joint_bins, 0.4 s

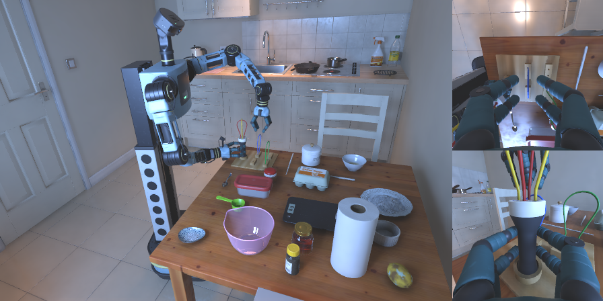R joints 8 13 -82 79 86 58 27, 381 78 70, 92 39 0, 39 -92 0, 21, tips 19 -19 130, 19 18 130, -19 18 130, -19 -19 130. L joints 105 23 -127 89 -70 63 39, 482 118 170, -7 1 -100, 96 -27 -7, 27, tips 19 22 131, 19 -21 131, -19 -21 131, -19 21 131. Torso joints 732. Base. Camera 512 -1350 788, -14 88 -45, 99 12 -7

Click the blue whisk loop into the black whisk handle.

128 128 128 128 128 128 128 14 128 128 128 128 128 128 128 128 128 128 128 128 125 127 127 126 127 126 128 43 128 124 128 128 132 128 128 132 128 128 124 128 128 128 128 128
